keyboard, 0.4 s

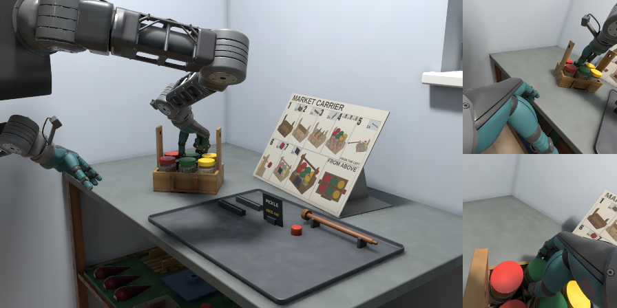R -122 386 1470, -12 99 12, 72 0 69, 44, tips 15 16 125, 24 74 125, 6 76 126, -10 43 56. L -359 389 1221, 69 72 -3, 11 -15 -98, 96, tips 15 12 123, 21 -106 124, 4 -106 125, -13 -107 122. Base. Camera 474, 0 25 97, 100 0 0

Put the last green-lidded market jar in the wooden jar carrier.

R> z14 thumb -1 -19 2 index 1 15 1 middle -1 15 2 ring 0 0 2
